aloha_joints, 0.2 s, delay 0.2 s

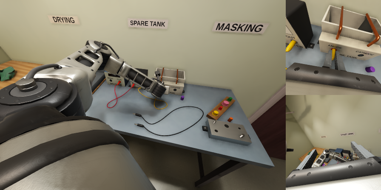R joints 94 17 -40 123 -110 61 49, 292 101 578, 27 96 -7, 95 -27 -14, 110. L joints 82 59 -118 99 17 -63 -66, 535 419 51, 65 48 -59, 59 -81 0, 11. Torso joints 437. Base. Head 50 42. Camera 94 64 497, 48 57 -67, 77 -64 0
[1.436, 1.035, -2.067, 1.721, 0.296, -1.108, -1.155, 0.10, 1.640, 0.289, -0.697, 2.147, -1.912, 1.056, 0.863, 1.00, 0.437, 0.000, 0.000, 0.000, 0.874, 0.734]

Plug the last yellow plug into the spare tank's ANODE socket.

[1.431, 1.037, -2.066, 1.727, 0.279, -1.113, -1.140, 0.23, 1.639, 0.289, -0.697, 2.148, -1.913, 1.056, 0.863, 1.00, 0.437, 0.000, 0.000, 0.000, 0.873, 0.734]
